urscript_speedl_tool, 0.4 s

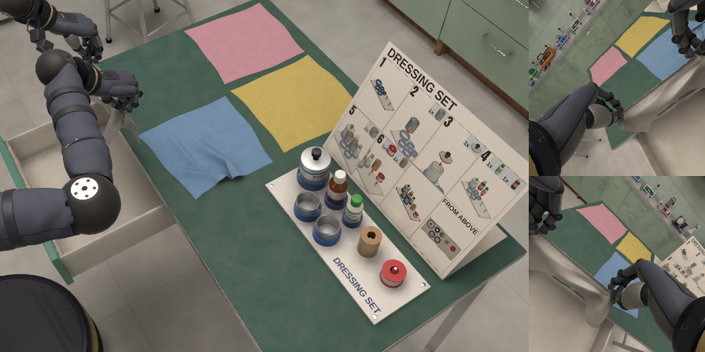R -316 920 840, 0 100 1, 76 -1 64, 0, tips 15 44 122, 26 54 125, 5 56 124, -10 43 56, -22 42 51. L -419 922 997, 0 100 1, -90 0 -44, 0, tips 17 -46 125, 22 -59 125, 2 -46 125, -12 -48 121, -27 -50 110. Base. Camera 1895, 0 82 58, 100 0 0

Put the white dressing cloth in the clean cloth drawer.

speedl(in_tool([-0.047, -0.131, 0.030, 0.00, 0.00, 0.00]), a=5) # right
rq_move(254) # right
set_thumb([0.000, 0.000, 0.000]) # right
set_index([0.000, 0.000, 0.000]) # right
set_middle([0.000, 0.000, 0.000]) # right
set_ring([0.000, 0.000, 0.000]) # right
set_little([0.000, 0.000, 0.000]) # right
speedl(in_tool([0.077, 0.115, 0.032, 0.00, 0.00, 0.00]), a=5) # left
rq_move(255) # left
set_thumb([0.000, 0.000, 0.000]) # left
set_index([0.000, 0.000, 0.000]) # left
set_middle([0.000, 0.000, 0.000]) # left
set_ring([0.000, 0.000, 0.000]) # left
set_little([0.000, 0.000, 0.000]) # left
set_base([0.000, 0.000, 0.000])
